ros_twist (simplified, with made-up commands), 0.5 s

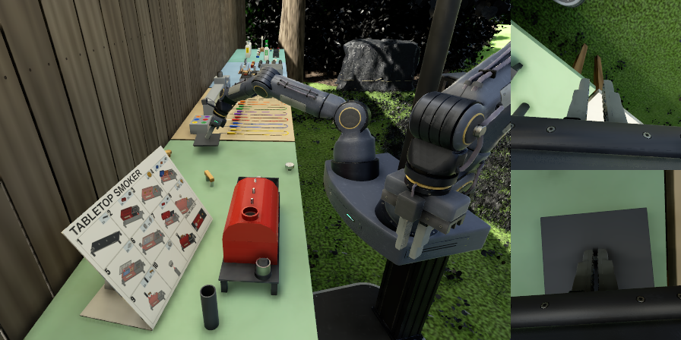R 514 -721 76, 49 -11 -87, -22 -98 0, 5. L 272 386 298, 0 0 -100, -34 94 0, 16. Base. Camera 618 729 675, -20 -85 -48, -97 23 -1

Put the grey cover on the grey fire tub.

right_twist: {linear: {x: -0.001, y: 0.013, z: 0.004}, angular: {x: 0.00, y: 0.00, z: 0.02}}
right_gripper: {position: 0.000}
left_twist: {linear: {x: 0.000, y: 0.000, z: 0.000}, angular: {x: 0.00, y: 0.00, z: 0.00}}
left_gripper: {position: 0.016}
cmd_vel: {linear: {x: 0.000, y: 0.000}, angular: {z: 0.000}}
